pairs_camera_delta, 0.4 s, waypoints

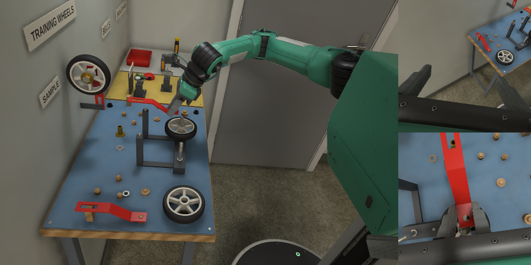R -92 -75 855, -55 67 50, -3 -61 79, 26. L 144 128 203, -79 17 59, 53 -30 79, 110. Base. Camera 1413, 13 -79 -61

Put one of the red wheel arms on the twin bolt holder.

R: position x=+5 y=+6 z=-9 rotation rx=+0.1 ry=-0.4 rz=-0.4 grip=-25 | L: position x=+0 y=+0 z=+0 rotation rx=+0.0 ry=+0.0 rz=+0.1 | base forward=+0 left=+0 turn_left=+0.0
